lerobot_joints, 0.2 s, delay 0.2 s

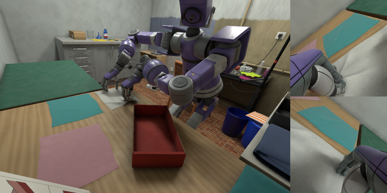R joints 126 81 -123 127 35 -47 68, 448 -295 15, 1 -1 -100, 100 4 1, 59, tips 15 5 124, 21 78 125, 4 81 125, -13 79 122. L joints 94 6 -87 111 26 -106 95, 430 -104 37, 2 0 -100, -100 -3 -2, 0, tips 16 -42 124, 22 -51 125, 4 -51 126, -13 -47 122. Torso joints 372. Base. Camera 766 493 406, -55 -70 -46, -81 58 8
{"right_j1.pos": 126.2, "right_j2.pos": 80.7, "right_j3.pos": -123.3, "right_j4.pos": 127.4, "right_j5.pos": 35.4, "right_j6.pos": -47.2, "right_j7.pos": 68.2, "right_grip.pos": 62, "right_thumb_x.pos": 14.6, "right_thumb_y.pos": 4.9, "right_thumb_z.pos": 124.3, "right_index_x.pos": 20.7, "right_index_y.pos": 77.6, "right_index_z.pos": 125.3, "right_middle_x.pos": 3.8, "right_middle_y.pos": 80.7, "right_middle_z.pos": 124.9, "right_ring_x.pos": -12.7, "right_ring_y.pos": 79.4, "right_ring_z.pos": 121.5, "left_j1.pos": 93.5, "left_j2.pos": 5.5, "left_j3.pos": -86.6, "left_j4.pos": 110.7, "left_j5.pos": 26.1, "left_j6.pos": -105.9, "left_j7.pos": 94.8, "left_grip.pos": 0, "left_thumb_x.pos": 15.9, "left_thumb_y.pos": -42.2, "left_thumb_z.pos": 124.2, "left_index_x.pos": 21.6, "left_index_y.pos": -50.5, "left_index_z.pos": 125.4, "left_middle_x.pos": 3.8, "left_middle_y.pos": -51.5, "left_middle_z.pos": 126.0, "left_ring_x.pos": -12.9, "left_ring_y.pos": -47.3, "left_ring_z.pos": 121.9, "t1.pos": 372.3, "forward.pos": 0.0, "left.pos": 0.0, "turn_left.pos": 0.0}

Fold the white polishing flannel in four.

{"right_j1.pos": 125.9, "right_j2.pos": 80.6, "right_j3.pos": -123.5, "right_j4.pos": 127.1, "right_j5.pos": 34.8, "right_j6.pos": -46.8, "right_j7.pos": 68.7, "right_grip.pos": 48, "right_thumb_x.pos": 14.7, "right_thumb_y.pos": 11.5, "right_thumb_z.pos": 124.3, "right_index_x.pos": 20.7, "right_index_y.pos": 70.0, "right_index_z.pos": 125.3, "right_middle_x.pos": 3.8, "right_middle_y.pos": 74.9, "right_middle_z.pos": 124.8, "right_ring_x.pos": -12.7, "right_ring_y.pos": 71.4, "right_ring_z.pos": 121.6, "left_j1.pos": 93.5, "left_j2.pos": 5.5, "left_j3.pos": -86.6, "left_j4.pos": 110.6, "left_j5.pos": 26.1, "left_j6.pos": -105.9, "left_j7.pos": 94.8, "left_grip.pos": 0, "left_thumb_x.pos": 16.9, "left_thumb_y.pos": -58.4, "left_thumb_z.pos": 118.0, "left_index_x.pos": 20.3, "left_index_y.pos": -41.9, "left_index_z.pos": 121.9, "left_middle_x.pos": 4.5, "left_middle_y.pos": -44.9, "left_middle_z.pos": 122.8, "left_ring_x.pos": -12.9, "left_ring_y.pos": -48.1, "left_ring_z.pos": 121.9, "t1.pos": 372.2, "forward.pos": -0.2, "left.pos": 0.1, "turn_left.pos": 0.0}
